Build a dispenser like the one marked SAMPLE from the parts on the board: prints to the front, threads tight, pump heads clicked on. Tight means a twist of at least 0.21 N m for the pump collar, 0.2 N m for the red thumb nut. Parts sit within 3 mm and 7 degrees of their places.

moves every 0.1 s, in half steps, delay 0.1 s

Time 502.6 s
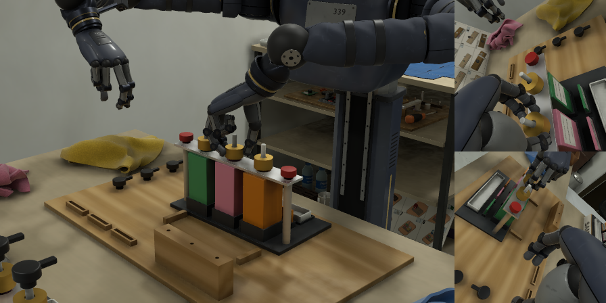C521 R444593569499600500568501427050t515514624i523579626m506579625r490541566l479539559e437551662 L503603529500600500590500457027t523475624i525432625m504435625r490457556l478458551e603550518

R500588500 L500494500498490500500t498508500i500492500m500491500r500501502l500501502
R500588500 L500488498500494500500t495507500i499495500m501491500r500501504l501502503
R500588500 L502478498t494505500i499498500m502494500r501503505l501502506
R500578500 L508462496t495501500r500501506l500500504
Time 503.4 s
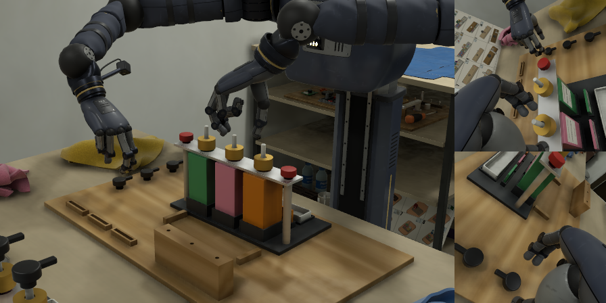C521 R444626570500600500568500427050t515514624i523579626m506579625r490541566l479539559e438564661 L506594528500600500593500465042t516482624i524425625m506425625r490460563l478460557e609544518

L584466464l501500501
L588478462
R500500500 L590486462502498498500
L590492460502496498500l500501501
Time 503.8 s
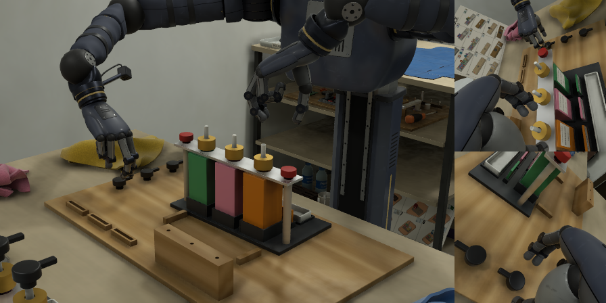C521 R444628570500600500568500427050t515514624i523579626m506579625r490541566l479539559e438565661 L523585521499600500594500467042t515482624i524425625m506425625r490460566l479460559e625543520

L588498462e574510522
L578506466500498500500e562506522
L564510472500498500500
L546512480500498498500
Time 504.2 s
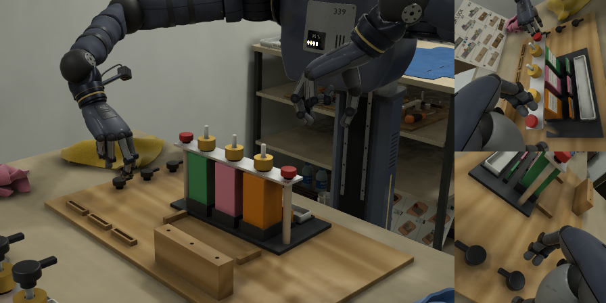C521 R444628570499600500568500427050t515514624i523579626m506579625r490541566l479539559e438565661 L544584512499600500595501469042t515482624i524425625m506425625r490460566l479461560e641545524

L528512488
L514508494
hold
hold
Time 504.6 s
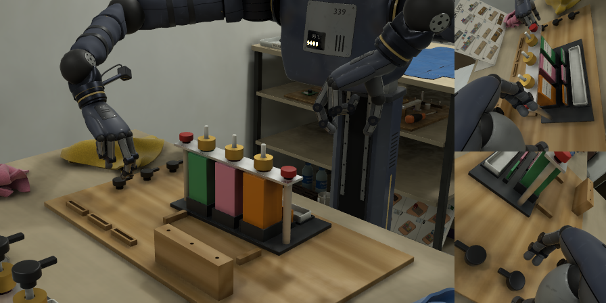C521 R444629570499600500568500427050t515514624i523579626m506579625r490541566l479539559e438565661 L551586509500600500595500470042t515482624i524425625m506425625r490460566l479461560e646547526

hold
R500510502500502500500t500505500i500495500m500495500
R502520504
R502526504500502500500t500505500i500495500m500495500
R502526502t500504500i500494500m500495500
